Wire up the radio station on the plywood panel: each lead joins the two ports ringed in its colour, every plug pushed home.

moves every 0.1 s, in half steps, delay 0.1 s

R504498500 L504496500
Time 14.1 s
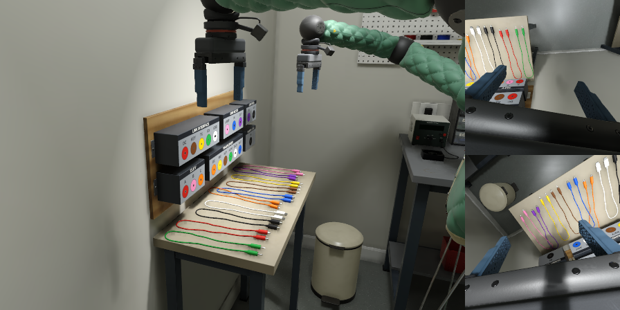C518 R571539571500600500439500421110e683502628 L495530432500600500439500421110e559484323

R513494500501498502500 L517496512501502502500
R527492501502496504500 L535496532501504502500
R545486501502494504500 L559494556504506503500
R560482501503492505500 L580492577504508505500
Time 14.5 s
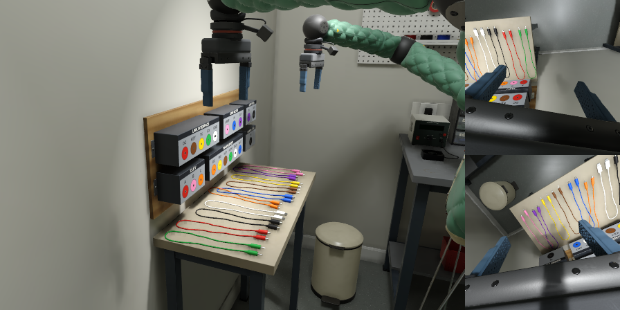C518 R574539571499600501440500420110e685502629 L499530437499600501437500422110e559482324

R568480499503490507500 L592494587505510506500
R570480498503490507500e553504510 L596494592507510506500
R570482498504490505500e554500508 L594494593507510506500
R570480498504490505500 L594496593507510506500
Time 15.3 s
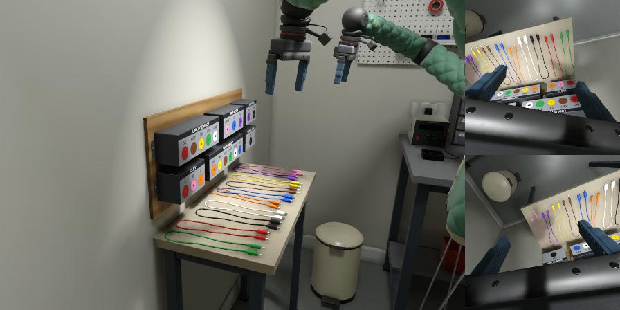C518 R601532571489599505452499412110e711504633 L535529473492599508427500432110e561459345

R557484500504492503500e549506501 L577494574506508504500e473484570
R540486496502494504500e536508501 L557496555505506502500e471494556
R520492495501496502500 L532498531504504500500
R509494496 L514498511
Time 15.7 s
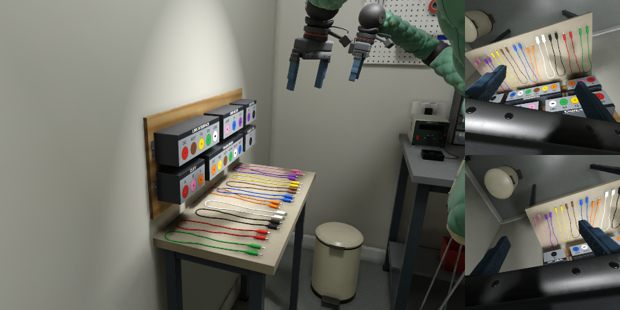C518 R614529571484599507458500409110e723505633 L552528491489599512423499437110e559453358

hold
hold
hold
hold
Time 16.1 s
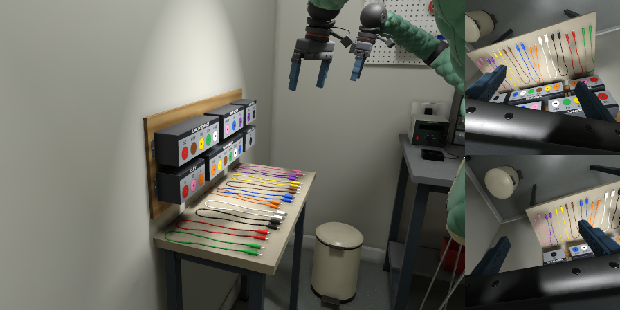C518 R614528571485599507458500409110e725505633 L553528492489599513422500437110e559452360

L501496497
R503496496 L501494497
hold
L503496496
R501496497
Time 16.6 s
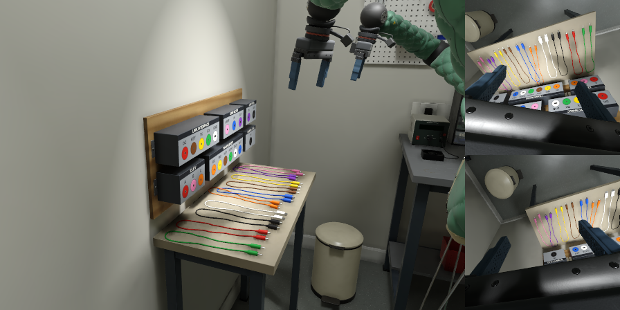C518 R614528571485599507458500409110e725505633 L553528492489599513422500437110e559452360

hold
B500499502
B502493511
L501498497 B504483528
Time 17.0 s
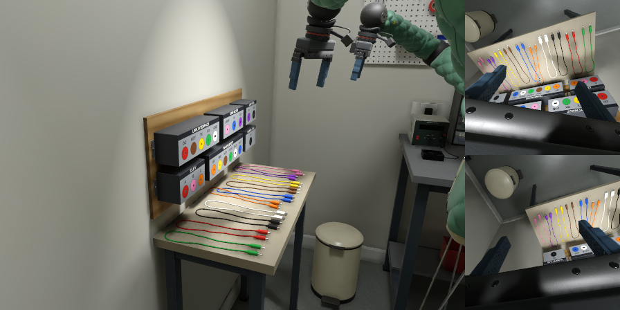C518 R614528571485599507458500409110e724505633 L553528492489599513422500437110e560452359

B507473545
B509466556
B510463562
B510463562
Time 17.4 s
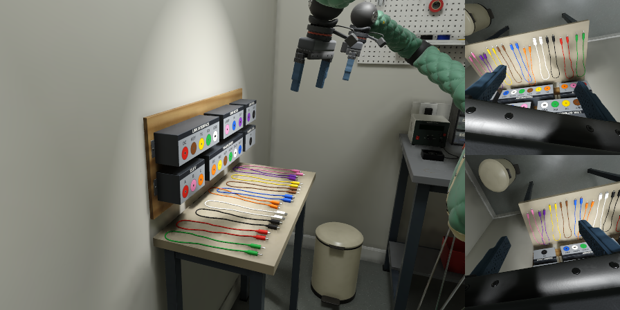C518 R604528570484599505469500405110e706505646 L552528484488599512431500428110e575452354

B508468552
B506476540
B504487522
hold
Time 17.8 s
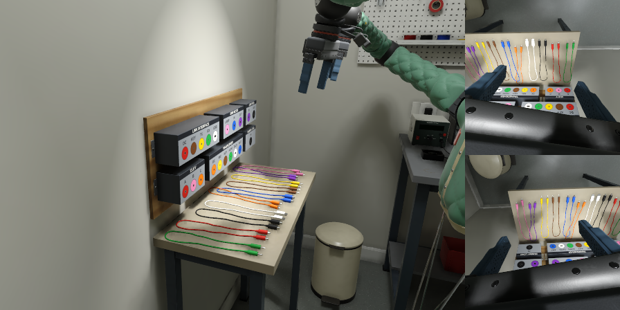C518 R591528569483599502484500401110e679505658 L554528476486599509443500418110e596452349

hold
hold
hold
hold
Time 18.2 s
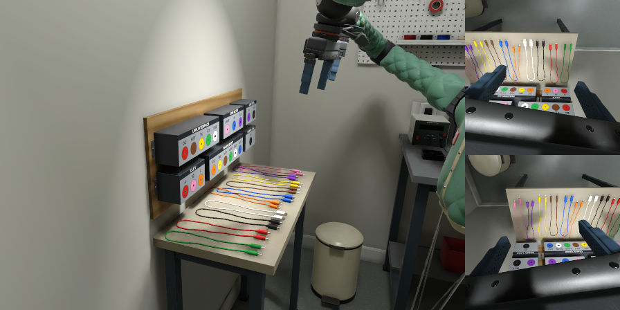C518 R589528567483599503486500401110e677505659 L553528474486599510444500417110e598452349

hold
hold
hold
hold
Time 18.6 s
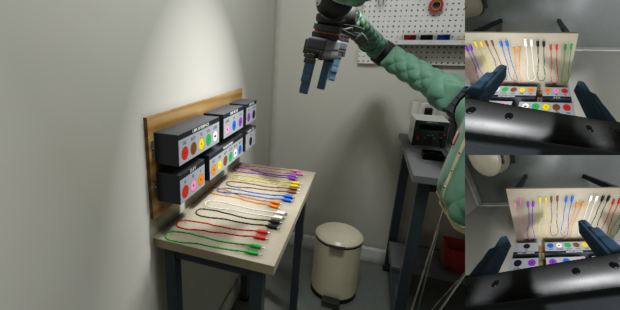C518 R589528568483599502486500401110e677505659 L553528475486599509444500417110e597452349

hold
L501498497
L496496497501500502500
R502498499 L494494496504500503500
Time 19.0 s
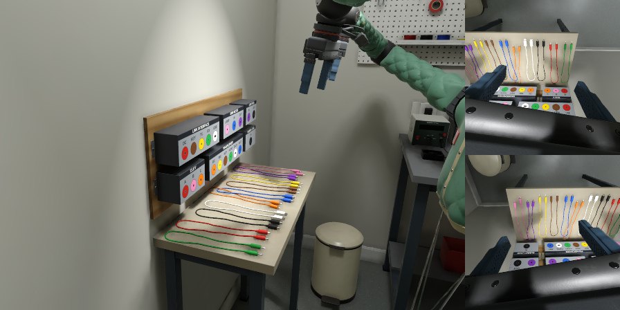C518 R590528568483599502486500401110e677505659 L553528474486599510444500417110e597452349

L491494495504502505500e498504496
L488494493505502506500e502502495
L485492492508502507500e503504492
L482490491509502509500e504506489
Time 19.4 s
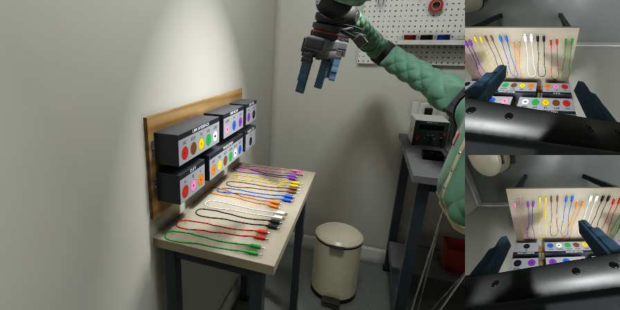C518 R589528568483599502486500401110e677505659 L550527473482597513443501418110e599453347

L480490490510502511500e505506487
L475488490510504513500e506508484
L474486488510504513500e508510483
L472484487513504514500e510512480
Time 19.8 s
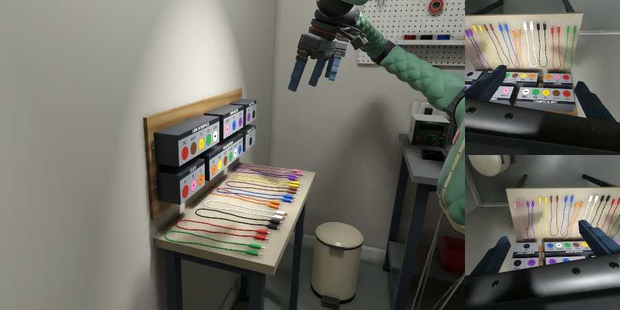C518 R589528568483599502486500401110e677505659 L545525471475594521441502420110e602455343

L471482485514504516500e511512477
L470480483513506518500e510514475
L467478482513506518500e511518473
L467476482516506519500e514518473
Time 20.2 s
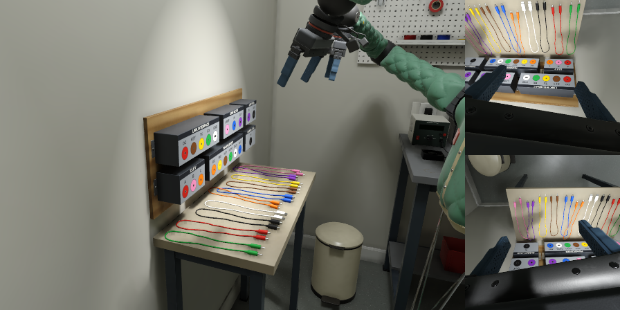C518 R589528568483599502486500401110e677505659 L539522469466589530438502422110e606458336

L466476480516508521500e514520469
L468472480516510524500e516522468
L468470480516510525500e516526468
L469468477516510525500e515530466
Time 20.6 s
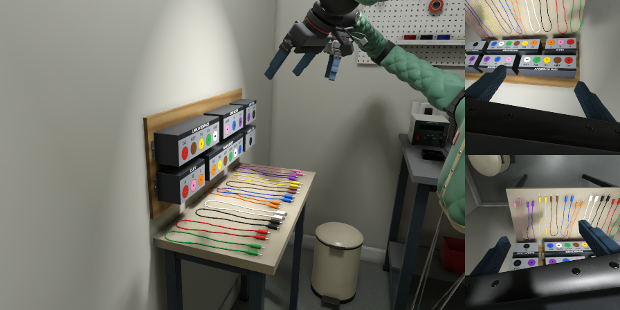C518 R589528568483599502486500401110e677505659 L532517465455579542433501426110e611463328

L471466476517510527500e515532466
L474466477516512530500e515532466
L476464478516514530500e515536466
L481464478514514531500e513538467
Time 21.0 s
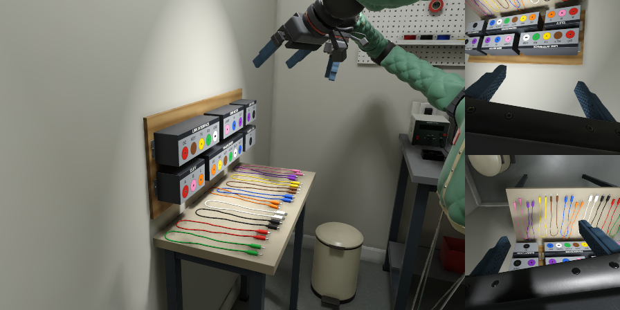C518 R589528567483599502486500401110e677505659 L524510459444561556426494433110e616471319

L484464479515514533500e511542466
L488462479516516534500e511544466
L495462480516516534500e510546469
L500464482515516537500e508550470
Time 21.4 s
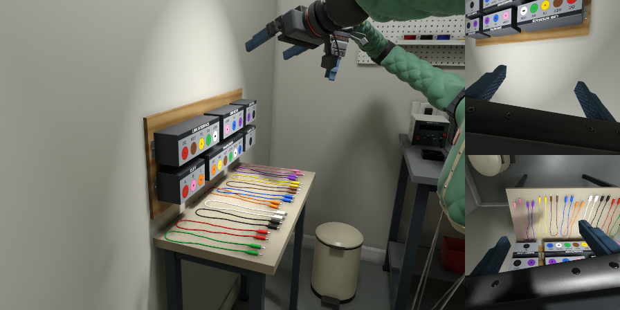C518 R589528567483599502486500401110e677505659 L520503454439539569422483440110e620482310

L506464484516518539500e504554471
L513466485516520539500e501556473
L519466489514520540500e497558475
L527470492514520540500e492562477
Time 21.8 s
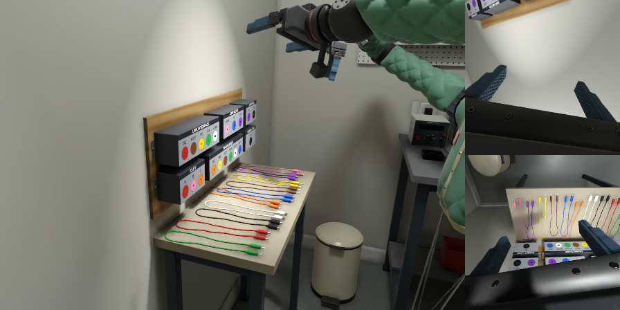C518 R589528567483599502486500401110e677505659 L521496451442513580421466448110e623494302

L532474494513520542500e488568479
L538474496511520548500e484568481
L539478495506518550500e484564485
L540482492500514557500e486558489
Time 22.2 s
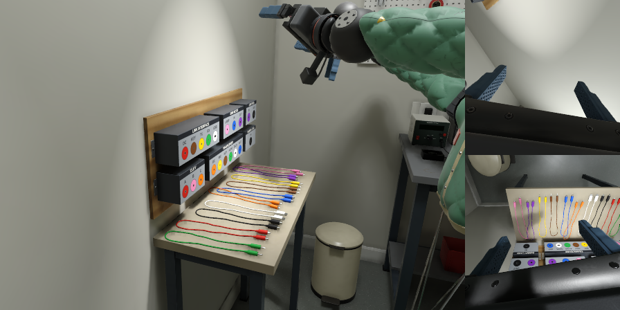C518 R589528567483599502486500401110e677505659 L528491449454488588429445456110e623508297

L538488491492508568500e489546492
L531490490484500578500e493534494
L524494489476494584500e496526495
L520498486474490590500e497528495
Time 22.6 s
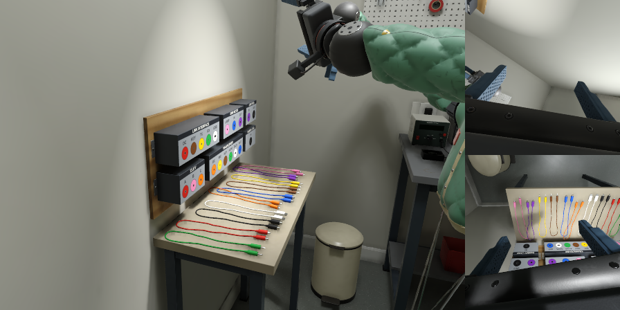C518 R589528567483599502486500401110e677505659 L534489447468477592467412466110e623518294

L517500485474488590500e498522496
L518506487473488592500
L518508487473488592500
L517512490474488590500
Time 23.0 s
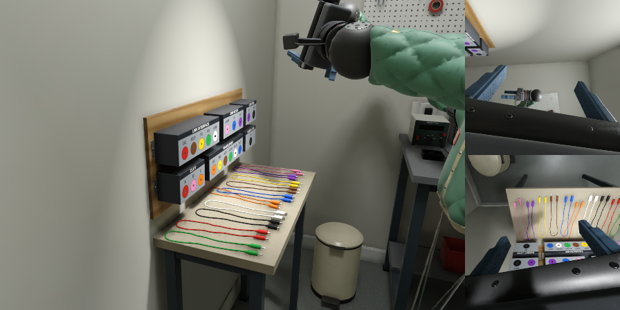C518 R589528567483599502486500401110e677505659 L538490444476477594533406486110e625522293

L517516490473490592500
L515522491474492590500e491528500
L512526492472492591500e490530498
L510526493473492588500e492528497
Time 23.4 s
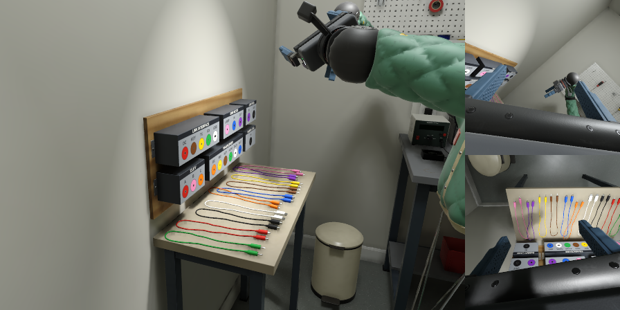C518 R589528567483599502486500401110e677505659 L540494442482483597585448507110e627527292

L508526494474494585500e487526501
L506524495476498580500e483528501
L506516499480502569500e478528501
L504502505488504550500e468530506
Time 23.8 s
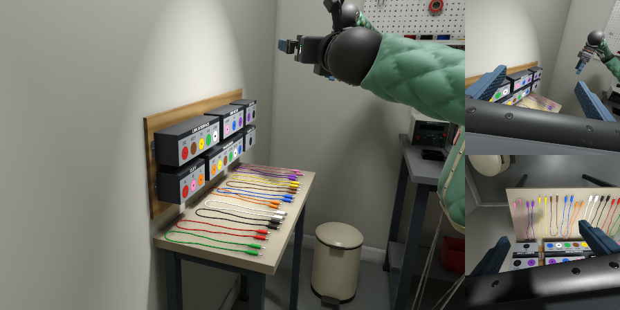C518 R589528567483599502486500401110e677505659 L541500440486493599598510514110e626532291

L505488511494506534500
L508474516496508520500e446530517
L509468520499510512500e440532519
L510464522500512509500e435530522
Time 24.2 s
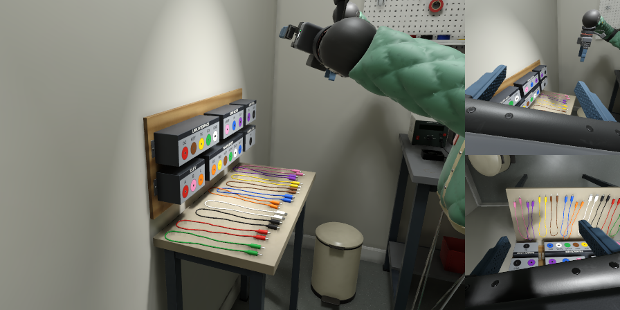C518 R589528567483599502486500401110e677505659 L542497443493496600594533508110e620538292

L509466524499510507500
L512464525500510509500
L513466527500510509500
L514466529498510510500
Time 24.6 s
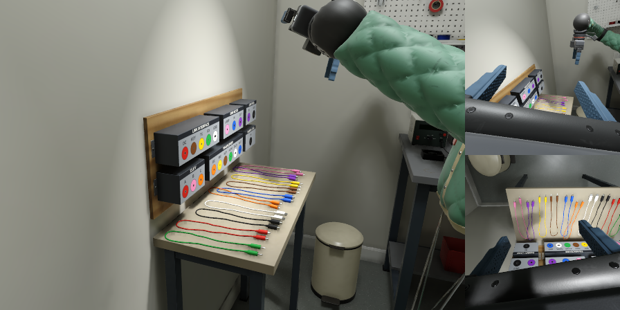C518 R589528567483599502486500401110e677505659 L543491448501496600592539501110e609542296

Re493502499 L517474532494510511500e443502529
L522486538491512518500
L532502549484516527500
L535528556479520534500e434492542
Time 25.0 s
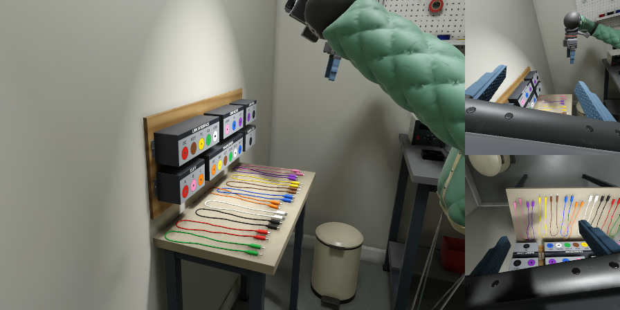C518 R589528567483599503486500401110e677505659 L546487455510502599587549490110e597543302

L538552557473524541500e437486541
L542566556468528550500e434482547
L542578551467530553500e435480550
L537580545466530554500e436482552
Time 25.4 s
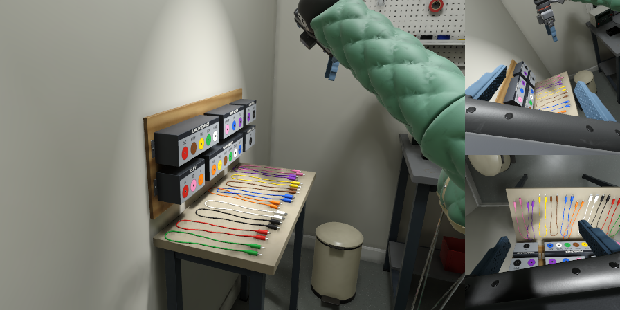C518 R589528567483599502486500401110e677505659 L554499467523528593563569464110e584540310

L530576537467530551500e442478550
L524572528466532549500e445468552
L518566520467530547500e452466549
L512560516468528544500e454470548
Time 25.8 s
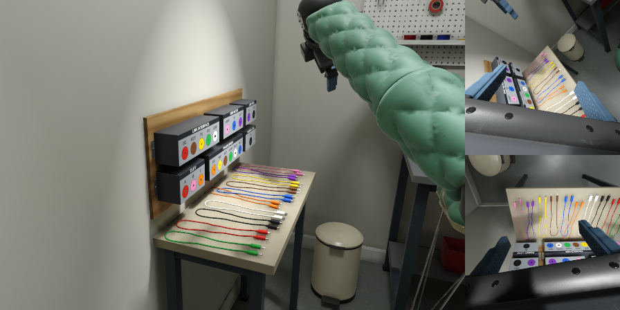C518 R589528567483599502486500401110e677505659 L559516475526559576524572435110e573535320

L508552512469528541500e457466549
L503546507471528538500e462468547
L500542504471526536500e466466545
L496536502471524533500e468470544
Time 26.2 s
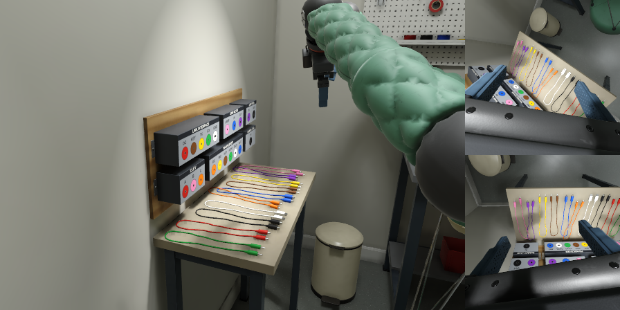C518 R589528567483599502486500401110e677505659 L560527477521579558493560420110e565528328

L496528500475522532500e472470544
L494524496476520529500e478470537
L491516495477518526500e479470536
L491512495478516524500e479474536
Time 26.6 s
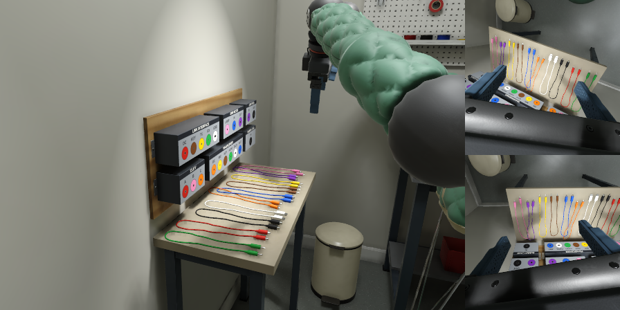C518 R589528568483599502486500401110e677505659 L558535476507593536464536414110e560521336

L491510495479514521500e482476533
L493508494480514518500e484478532
L493504494483512517500e487482528
L494502496485510516500e489482523
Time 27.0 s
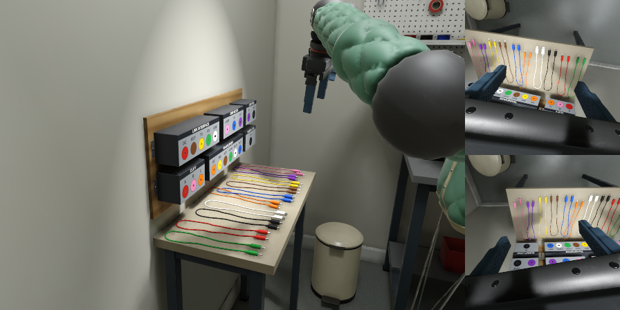C518 R589528568483599502486500401110e677505659 L555537475496598521451516414110e557515342

L494500496486508513500
L496500495489506510500
L498500496491506509500
L498498496494504507500
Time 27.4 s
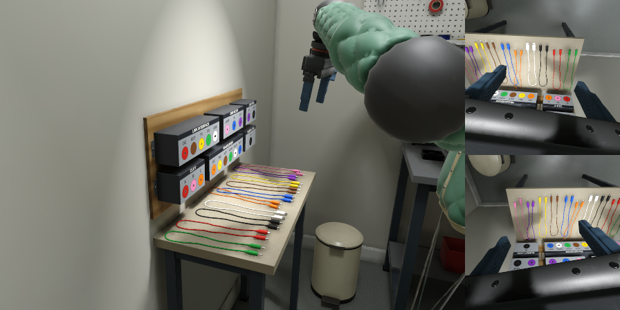C518 R589528568483599502486500401110e677505659 L554538475488599512445504417110e556511345

L499498498495502504500
hold
hold
hold
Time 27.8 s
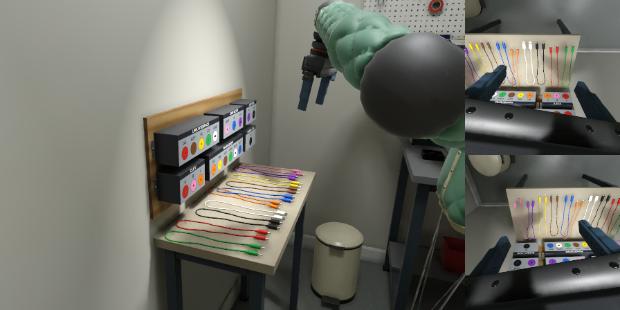C518 R589528568483599502486500401110e677505659 L553538475486599509444500417110e555510347

R489516476 L496510486499500498500
R474536455499500498500 L488526475e508520479
R459554431500500496500 L478542462498498496500e512528470
R449564416499502494500 L473548457497498495500
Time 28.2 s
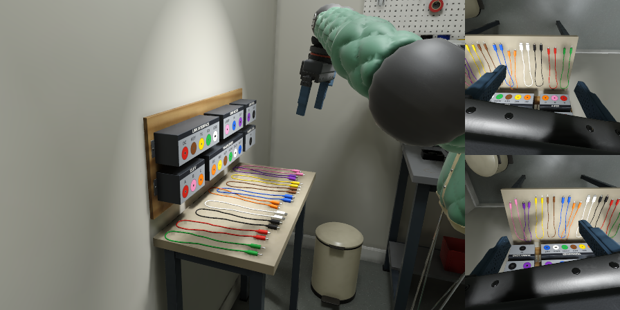C518 R586534562484599502486500401110e672505658 L551542471487599509444500417110e556512344

R446570408499502494500e385500457 L473554453497498495500
R447572410499502494500e387502453 L473554453496498495500
R449572411497502495500e388510449 L474554455496496495500
R450572413497502495500e388518445 L475550456496496495500
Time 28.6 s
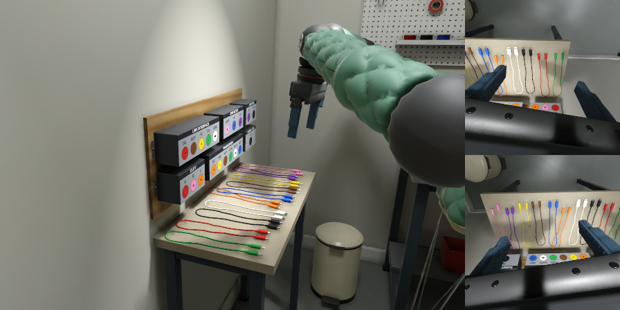C518 R574549542490599502484501401110e649504649 L545555461491599506445500416110e560520336

R448572412498500492500e385524439 L473554457495496494500
R446572413498500492500e387532434 L473554457494496492500
R447572415496502491500e395536432 L472554456494496492500
R447574416496504491497e402536429 L473554457494496492497
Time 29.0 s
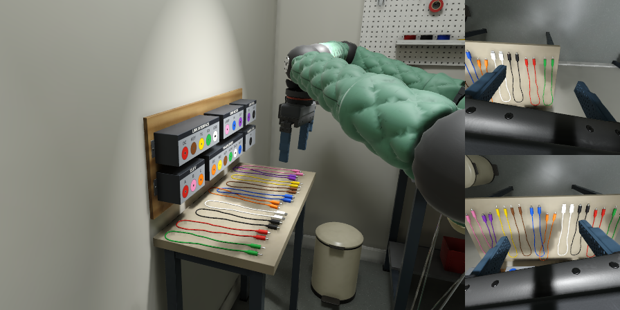C518 R562566522496600501483501401110e626507635 L539567451497600502448500415110e565527329

R447572416498504490500 L472552460496494491500
R447574416497502488486 L472554460493494490489
R446574417497502488500 L471556458493494490500
R446576417497502488484 L471558461492494488484
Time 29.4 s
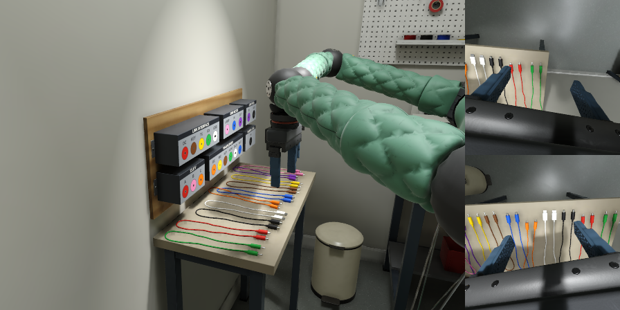C518 R550582504506600499481500402096e606515619 L532579442504600498451500413096e568533324

R447576421496504486500e424560414 L471560463491494486500
R446578424495504485483e430564412 L470560463491494486483
R444580429494504483500e438572414 L469562466493492486500
R446586433493504481497 L468568469491490482497e484514514
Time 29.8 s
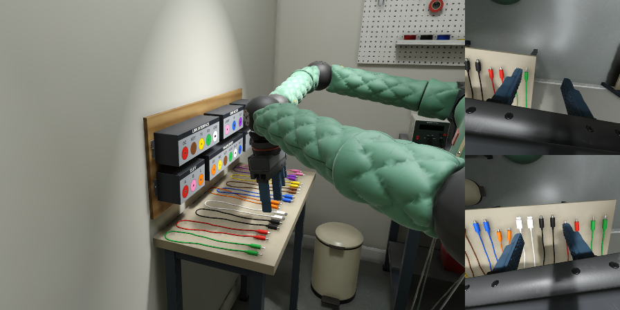C518 R540597488515599497479501402063e590527601 L526591434514599493455500411063e569538323

R448590451494506478500 L467574478490490478500
R452596469493506477500 L466578489488490479500
R463580493494504483500 L470570503491492485500
R477556507496502491500 L477550508496496491500
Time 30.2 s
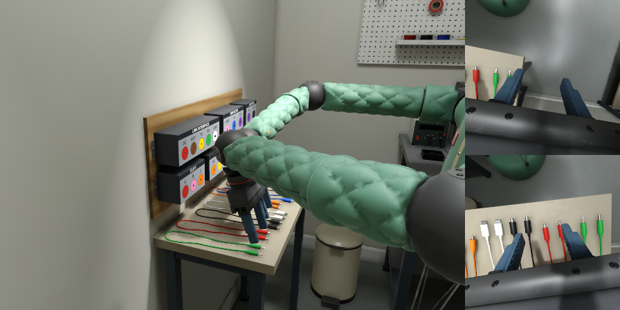C518 R527620476534594492475501403060e581544585 L517610429531594488462500407060e565542327

R489526510498502496500 L490524507498498496500
hold
hold
hold
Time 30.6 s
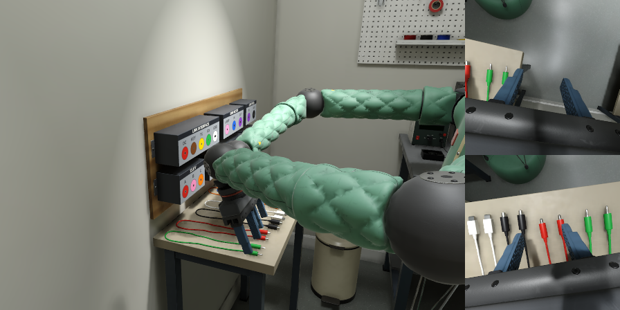C518 R525626477537593490474500403060e580551582 L515616430534593487464500407060e561544330

L501498502
hold
L502498504
R502496504 L503496505
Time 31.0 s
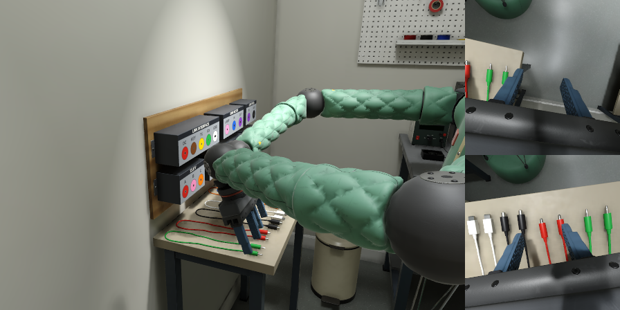C518 R524626477537593490474500404060e580551582 L514616430534593487464500407060e561544331

hold
hold
hold
R503498501498500501462
hold
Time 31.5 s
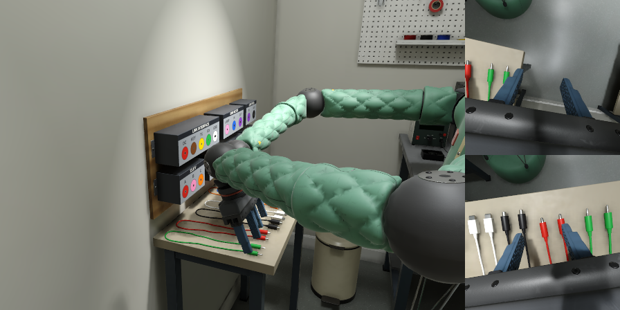C518 R524626478536593490474500403060e580551582 L514616431534593487464500407060e561544331

R503496501500500500500
R503496501
hold
hold
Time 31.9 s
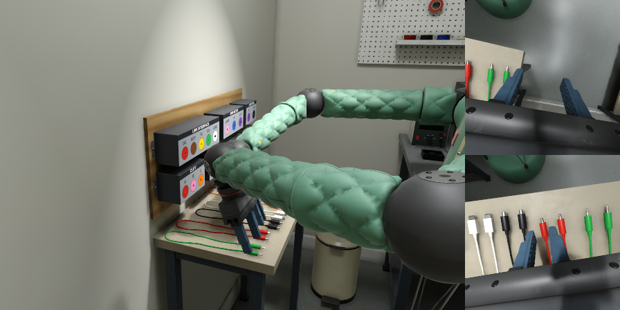C518 R524626478537593490474500404022e580551583 L514616431534593487464500407060e561544331

R503500501
R503510501
R503522501500502500500
R503526501
R503526501
